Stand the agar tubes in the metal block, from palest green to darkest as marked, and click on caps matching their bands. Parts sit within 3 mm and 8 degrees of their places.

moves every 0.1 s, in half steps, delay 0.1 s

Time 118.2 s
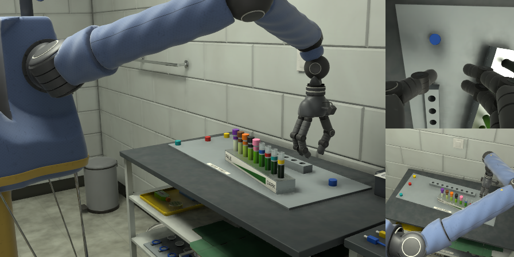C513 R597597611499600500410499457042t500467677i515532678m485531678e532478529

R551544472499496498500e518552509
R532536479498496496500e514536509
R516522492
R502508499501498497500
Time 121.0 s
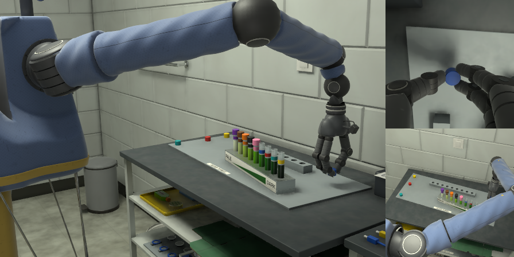C513 R609607604500600500411500454013t500483676i515519678m485519677e535491528

R420444532500506500500e486468485
R414448533498506501500e488478486
R412448534499506503500e489482488
R412450534e490482489
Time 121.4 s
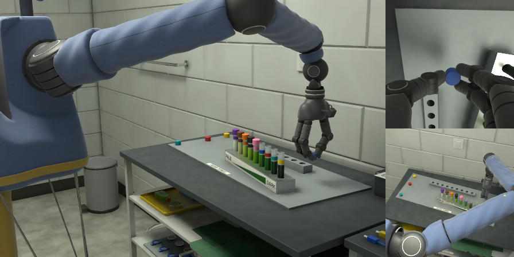C513 R593596610502600500409501458013t500483676i515519678m485519677e531484523

R412450534501504502500e491484491
R409452538501506502500e492478497
R408458536499506503500e491470505
R414468535499506503500e495476507
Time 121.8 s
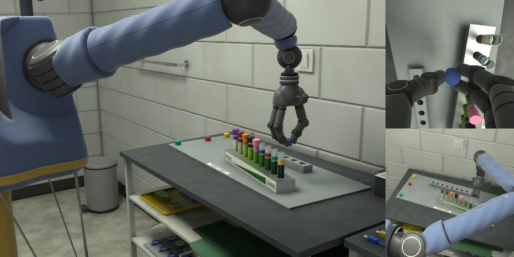C513 R574586617502600501408502462013t500483676i515519678m485519677e528479520

R423480530e499490507
R444490522499504503500e502496508
R463496515
R481498507
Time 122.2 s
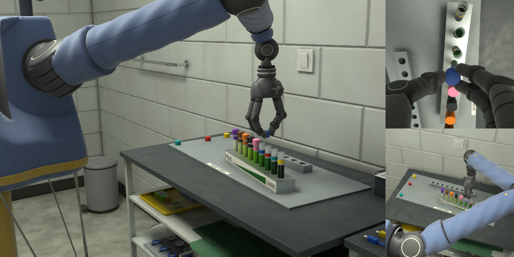C513 R559581624502600500406501465013t500483676i515519678m485519677e527474522

hold
R496498502501500502500
hold
hold
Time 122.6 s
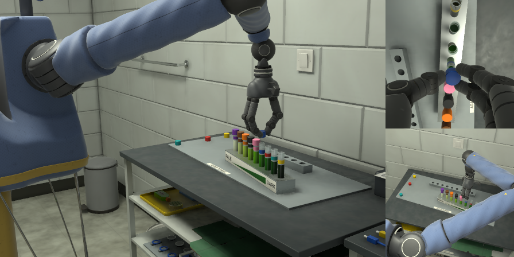C513 R557581624500600500406500465013t500483676i515519678m485519677e528474522

hold
R497506499
R500518500
R500522500
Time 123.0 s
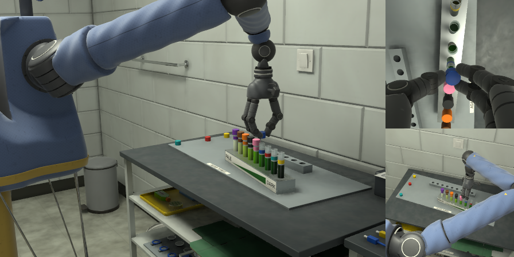C513 R557583624500600500406500465013t500483676i515519678m485519677e528475522

R498518501
R497516499
R497514499
R496508502
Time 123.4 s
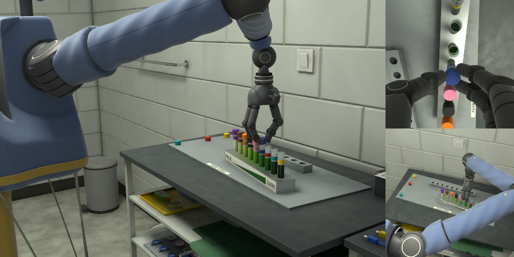C513 R557588624500600500406500465013t500483676i515519678m485519677e529477523

R496500502
hold
hold
R498510501
R498522501
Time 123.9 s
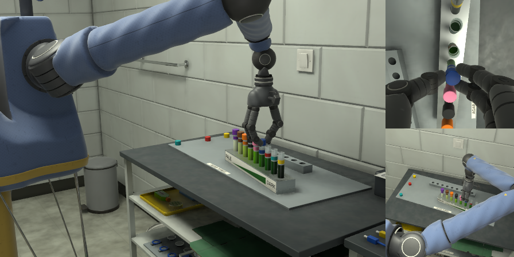C513 R557588624500600500406500465013t500483676i515519678m485519677e529478523

R497524499
R497518499e503508501
R497518499
R497516499
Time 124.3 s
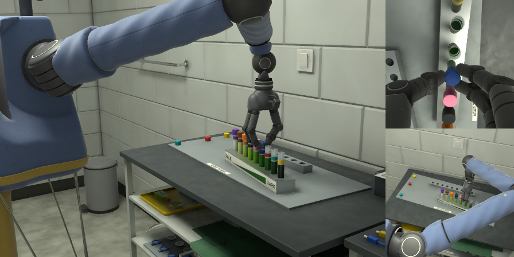C513 R557591625500600500406500465013t500483676i515518677m485518676e530479523

hold
hold
R497510499t500510496i500491498m500493498
R497506499t500499500i500499500m500500501
R496502500t500499500i500501500m500502500
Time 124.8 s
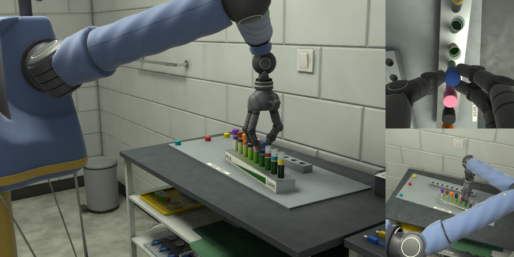C513 R557592625500600500406500465013t500483676i515519677m485518676e530479524

R496498500t500498500i500503500m500503500
R496492500t500497500i500503500m500504500
R496486500t500490500i500508500m500509500
R496472500t500487500i500511500m500513501
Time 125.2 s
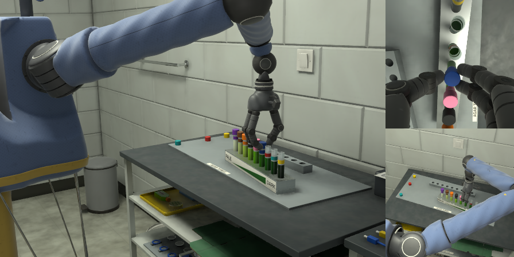C513 R557592625500600500406500465019t500479676i515522677m485521677e530479523

R496456505t500490500i500508500m500509501
R488452529m500504501
R479454560500498500500e506462551
R470462585e504436583
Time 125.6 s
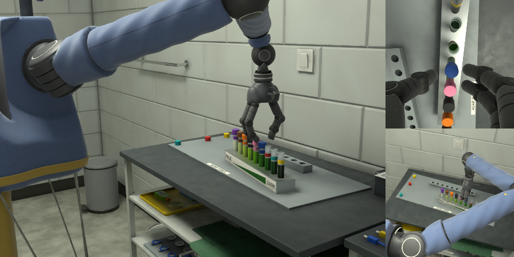C513 R556584627500600500406500465041t500467676i515531678m485532678e529476524

R466470601500498500500e506442591
R463482602500496500500e513468595
R464492601e516486593
R463500604502498499500e516494593
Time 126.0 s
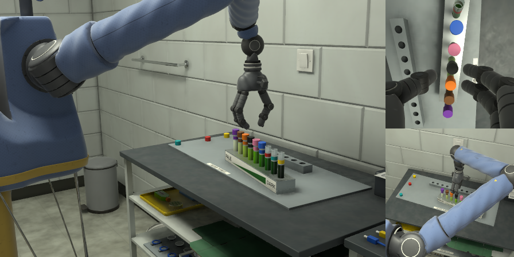C513 R549578647500600500407500463042t500467676i515531678m485531678e530464544

R464502606502498499500e513496596
R463506607502496499500e512502597
R463514604e509508597
R464522601e507514597
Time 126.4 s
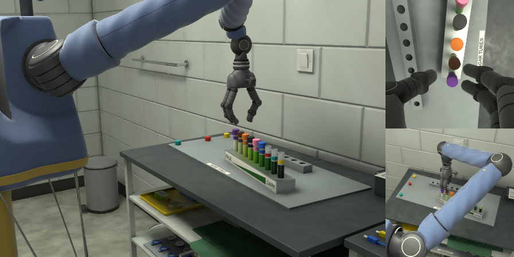C513 R542579670500600500408500462042t500467676i515531678m485531678e533462566

R465526599500498500500e505518598
R464528601502496499500e504522599
R464528601502496499500e500524597
R463530600e496526597
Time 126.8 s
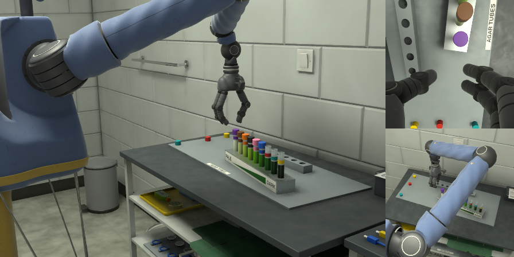C513 R535585693500600499408500460042t500467676i515531678m485531678e533464589

R464530601502498499500e490526599
R466530601502496499500e487528597
R464528601e483530599
R463530600502498499500e479532599
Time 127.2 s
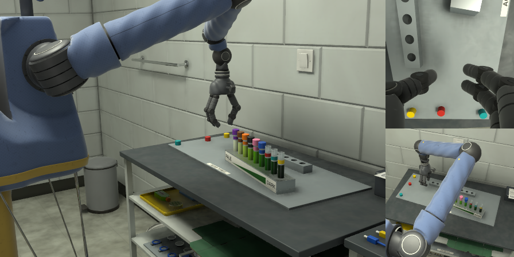C513 R527593715500600499409500458042t500467676i515531678m485531678e531469612

R464530601502496499500e474534599
R465530599e471536596
R465528599502498499500e467536593
R468530591502498499500e464536588
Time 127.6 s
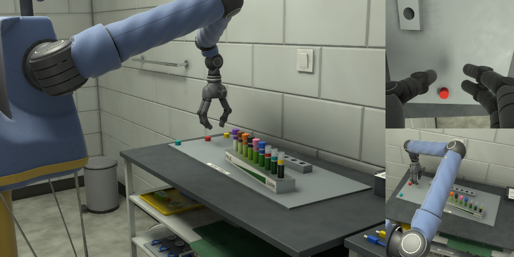C513 R520600737500600499410499456042t500467676i515531678m485531678e524475634

R471530580502496499500
R479530556
R489522531
R495512512
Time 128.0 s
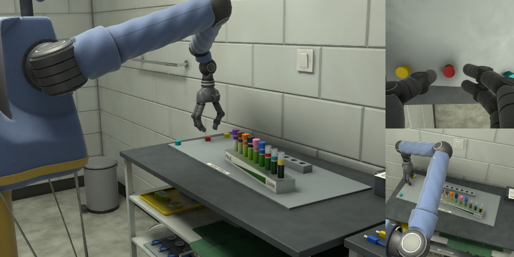C513 R514607754499600499411499454042t500467676i515531678m485531678e517482651

hold
hold
hold
R500512500t500504500i500496500m500496500
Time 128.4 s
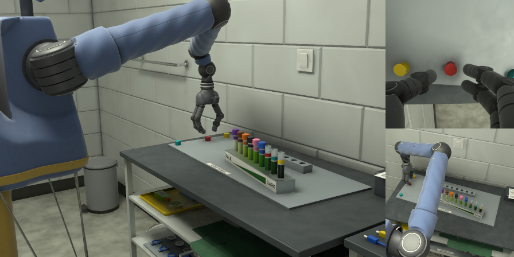C513 R514608755500600500411500454042t500467676i515531678m485531678e517483652

R502524499
R502530499t500504500m500496500
R499526498t500504500i500496500m500496500
R497522499t500504500m500496500
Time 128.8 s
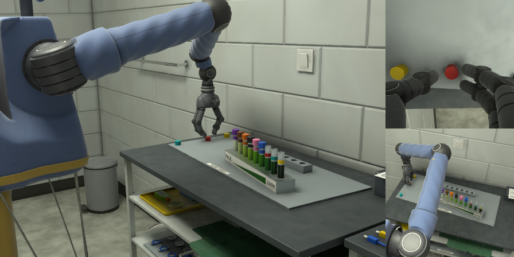C513 R514613755500600500411500454035t500471676i515528678m485528678e517486653

R496514500t500504500i500496500m500496500
Rt500504500i500496500m500496500
R498500501t500504500m500496500
Rt500504500i500496500m500496500
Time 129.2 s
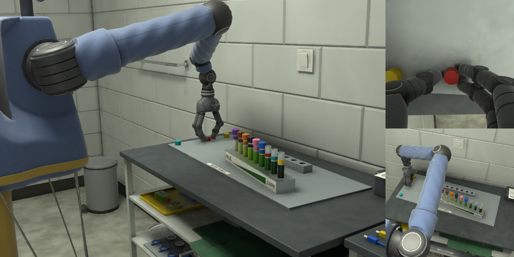C513 R514617755500600500411500454025t500476676i515524678m485523678e518489653

Rt500504500m500496500
Rt500504500i500496500m500496500
Rt500499500i500496500m500501500
R497490499t500499500i500501500m500499500
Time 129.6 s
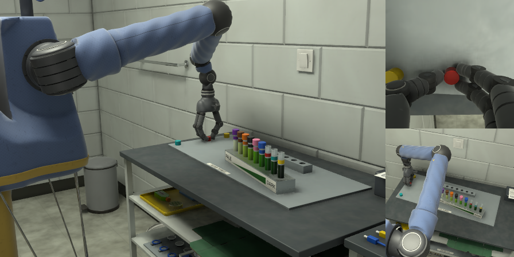C513 R514617755500600500411500454018t500480676i515520678m485520678e518489653

R497480499t500508497i500496498m500494498
R498462501t500517494i500491497m500488496
R498450496t500513496i500492498m500491497
R504446473t500511495i500491497m500489496
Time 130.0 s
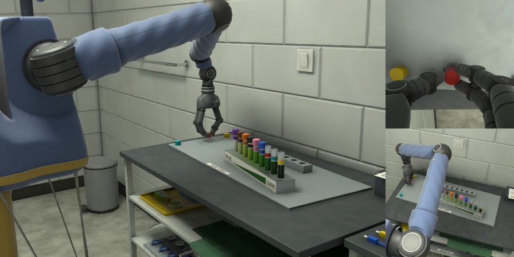C513 R514611755500600500411500454015t500482676i515519677m485519678e518486652

R512450449500502500500t500512495i500490496m500488495e518462452
R523452426t500513494i500489496m500487495
R528456409500502500500t500515494i500488496m500486495
R529460402498502501500t500517493m500485495
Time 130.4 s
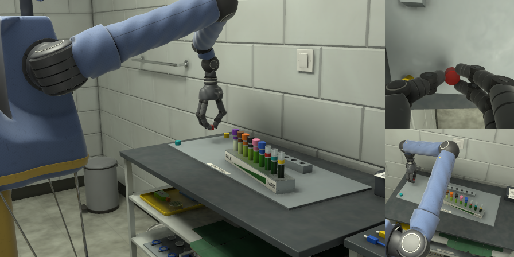C513 R518601742500600501411501455014t500482676i515518677m485519677e522477641

R529460404498502501500t500518492i500487495m500484494
R528460405498504501500e524470411
R527460403
R529458402498502501500
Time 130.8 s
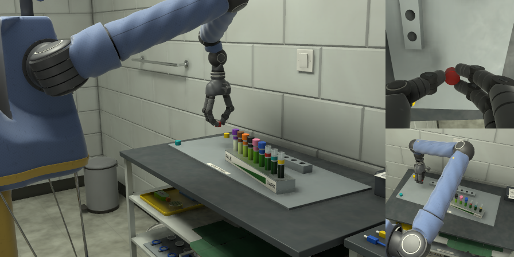C513 R525593721500600501410501457013t500482675i515518677m485518678e529470619

R529458404498502501500
R531458403498504501500
R529460404e505478410
R529464402e501478410
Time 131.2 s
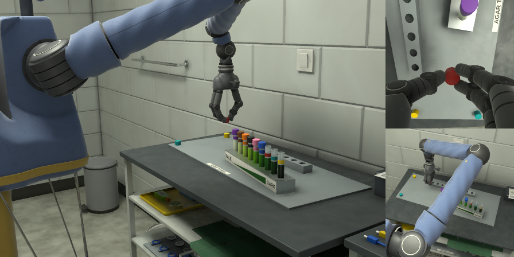C513 R532584700500600501409501459013t500482675i515518677m485518678e533465597

R529468402497502499500e502488407
R531478399497504499500e503498404
R531488399e501502405
R531492399498502501500e499506406
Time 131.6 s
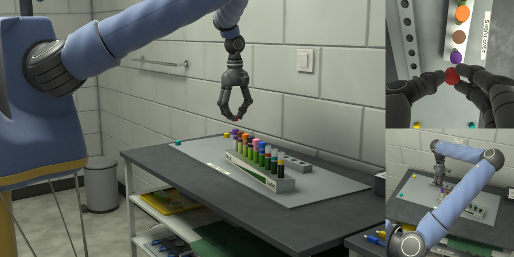C513 R540579677501600501408501461013t500482675i515518677m485518678e533461574

R530494397498502501500e496512405
R530498397498502501500e494516404
R530498397498504501500e490516406
R529498398e487516410
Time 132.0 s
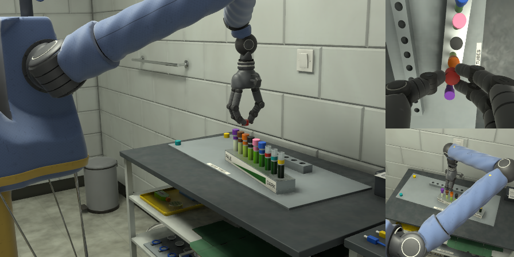C513 R547578655500600501408500462013t500482675i515518677m485518678e532463552

R530496397497502499500e486522406
R529498400497502499500e483524410
R531498399e479524412
R528502405497504499500e480524421
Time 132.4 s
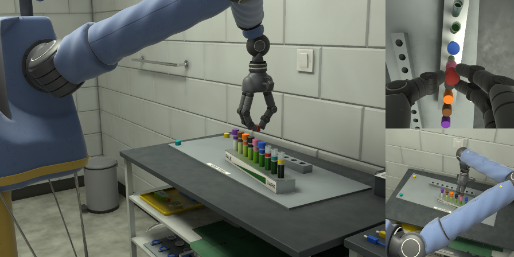C513 R554578632500600501407500464013t500482675i515518677m485518678e528467531

R523506418e482524435
R516510440e489526452
R509510464500502500500e493520470
R503506485
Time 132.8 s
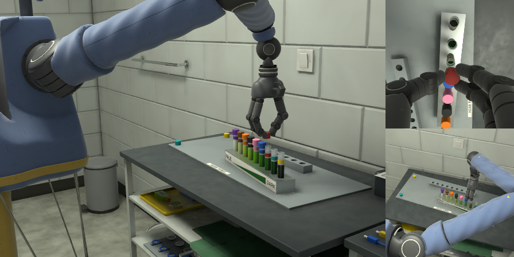C513 R559580616500600501406500465013t500482675i515518677m485518678e524472516

R500500496497500499500
hold
hold
R498508501
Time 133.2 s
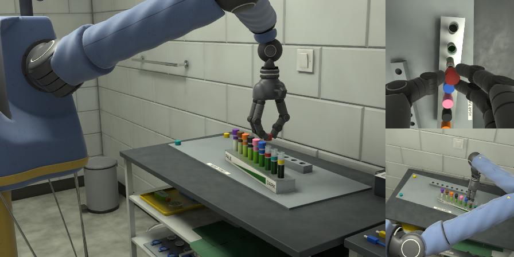C513 R560581614500600500406500466013t500482675i515518677m485518678e523473515

R499518503
R499520503
R499518503
R498516501502500499500
